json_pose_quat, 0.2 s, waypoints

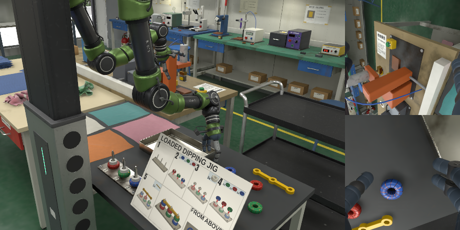R 441 -266 97, 0 2 -100, 42 91 2, 76, tips 0 -47 146, 12 46 147, -12 46 147. L 656 201 358, 74 0 -67, -67 -1 -74, 126, tips 0 75 145, 12 -74 147, -12 -74 147. Base. Camera -507 -1023 814, 63 67 -41, 73 -68 2
{"right": {"position": [0.441, -0.266, 0.097], "rotation": [0.001, -0.217, -0.976, -0.010], "gripper": 0.076, "thumb": [0.000, -0.047, 0.146], "index": [0.012, 0.046, 0.147], "middle": [-0.012, 0.046, 0.147]}, "left": {"position": [0.656, 0.201, 0.358], "rotation": [0.287, -0.648, 0.644, -0.289], "gripper": 0.126, "thumb": [0.000, 0.075, 0.145], "index": [0.012, -0.074, 0.147], "middle": [-0.012, -0.074, 0.147]}, "base": [0.000, 0.000, 0.000]}

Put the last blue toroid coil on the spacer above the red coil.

{"right": {"position": [0.496, -0.324, 0.062], "rotation": [0.000, -0.116, -0.993, -0.002], "gripper": 0.077, "thumb": [0.000, -0.048, 0.145], "index": [0.012, 0.047, 0.147]}, "left": {"position": [0.656, 0.200, 0.357], "rotation": [0.288, -0.646, 0.646, -0.287]}}
